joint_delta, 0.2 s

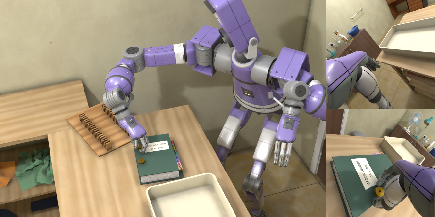R joints 116 60 -82 87 116 -69 -57, 542 -241 68, 0 0 -100, 21 98 0, 32, tips 16 23 124, 23 70 125, 6 70 125, -10 40 66. L joints 91 77 -25 137 74 -103 62, 421 299 205, 0 0 -100, -97 -25 0, 96, tips 15 12 123, 21 -106 124, 4 -106 125, -13 -107 122. Torso joints 316. Base. Camera 1642 659 1378, -64 -45 -62, -55 83 -4

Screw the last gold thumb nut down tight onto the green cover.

R496401525351541306233501t500500500i500500500m500500500r500500500 L499501500500500501500500
